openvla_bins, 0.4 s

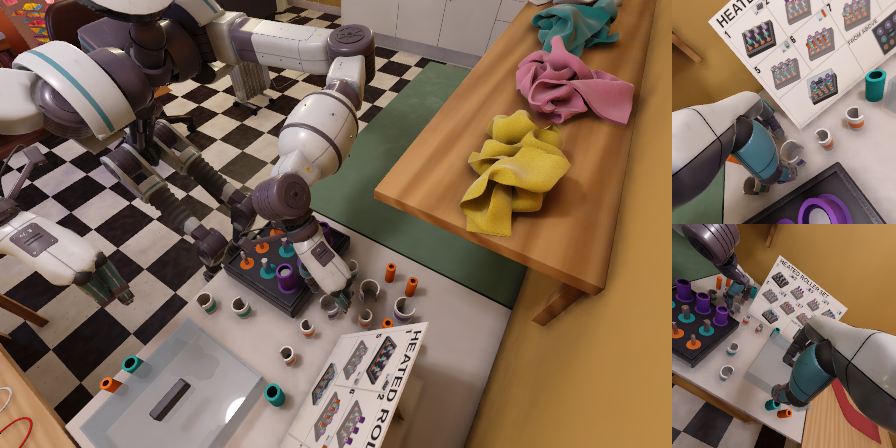R -380 109 544, 4 63 78, 87 37 -34, 29, tips 21 24 153, 22 91 155, 9 55 92. L -17 159 706, 4 62 78, -77 -48 42, 35, tips 22 -20 153, 22 -96 154, 9 -54 93. Base. Camera 722, -3 -62 -78

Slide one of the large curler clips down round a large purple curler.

128 128 128 128 128 128 62 128 128 128 128 128 128 128 128 128 128 129 127 129 136 138 76 128 128 128 128 128 128 128 128 128 128 128 128
